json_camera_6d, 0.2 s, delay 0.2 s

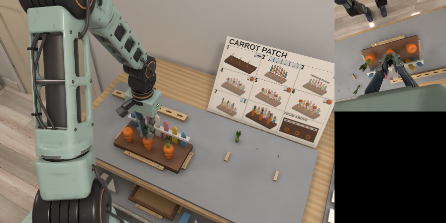R -68 69 1007, 2 68 73, -88 -33 33, 15. Base. Camera 912, -3 -68 -73
{"arm": {"position": [-0.068, 0.069, 1.007], "rotation": [-0.468, 0.654, -0.594, -0.884, -0.334, 0.328], "gripper": 0.015}, "base": [0.000, 0.000, 0.000]}

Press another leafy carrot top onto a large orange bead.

{"arm": {"position": [-0.068, 0.075, 1.012], "rotation": [-0.468, 0.654, -0.595, -0.884, -0.335, 0.327], "gripper": 0.000}, "base": [0.000, 0.000, 0.000]}
